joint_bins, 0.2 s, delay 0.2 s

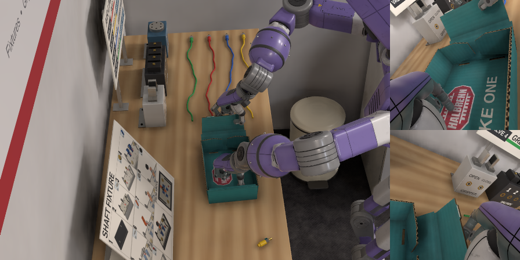R joints 117 19 -106 95 61 -81 104, 546 -23 81, -8 3 -100, 93 -37 -8, 20, tips 19 25 107, 16 77 107, 6 44 68, -10 40 61. L joints -50 135 40 102 66 -17 39, 528 168 16, 0 0 -100, -80 60 0, 47, tips 14 -5 123, 15 -90 124, 6 -43 75, -9 -40 66. Torso joints 456. Base. Camera 334 1500 1498, 16 -71 -68, -99 -16 -6

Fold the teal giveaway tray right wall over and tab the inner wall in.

132 136 124 139 128 144 107 124 128 125 132 128 127 130 128 128 130 128 128 128 128 128 128 128 128 128 128 85 128 128 128 128 128 128 128 128 128 128 128 128 128 128 128 128
